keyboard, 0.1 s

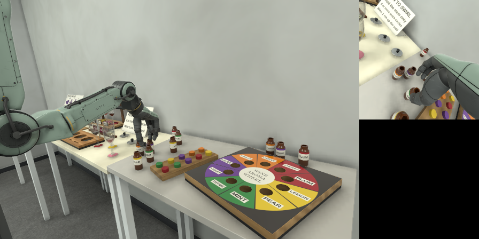R -169 285 827, 0 100 0, 44 0 90, 58, tips 20 17 149, 31 95 150, 8 95 150, -13 48 80. Base. Camera 384, -2 24 97, 100 8 0

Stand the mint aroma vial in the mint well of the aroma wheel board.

> d1 s1
